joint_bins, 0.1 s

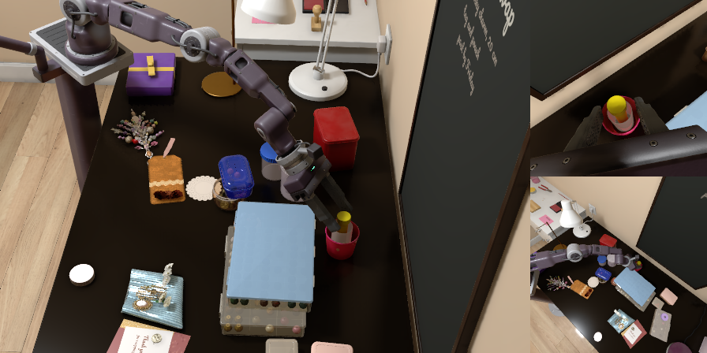R joints -17 85 -22 29 43 27 153, 833 138 108, 65 22 -72, 32 -95 1, 54. Camera 1515 -739 1278, -52 50 -69, 68 73 1

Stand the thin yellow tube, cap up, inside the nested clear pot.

127 114 130 145 131 127 120 186
